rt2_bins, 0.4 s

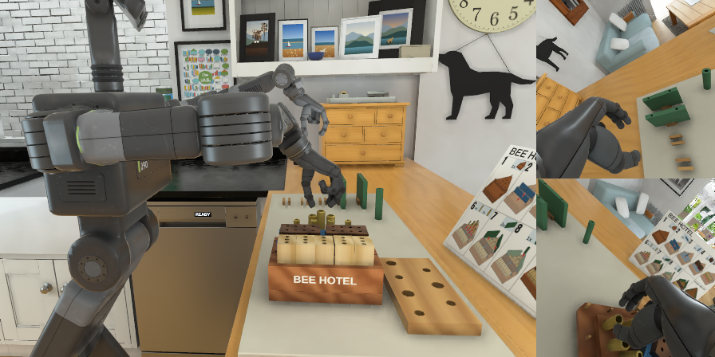R 466 39 148, 0 7 -100, 97 23 2, 28, tips 15 25 125, 23 68 125, 6 68 126, -10 40 66, -21 39 60. L 470 498 265, 1 0 -100, -94 -34 0, 44, tips 15 -17 125, 24 -76 126, 6 -76 125, -10 -40 67, -21 -39 60. Base. Camera 408 -805 404, -8 97 -23, 100 7 -2

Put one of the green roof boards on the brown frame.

0 128 128 135 128 128 128 179 128 128 128 128 128 128 128 128 128 128 128 128 128 128 128 134 126 128 125 127 123 155 128 124 128 128 133 128 128 132 128 128 128 128 128 128 128 128 128 128
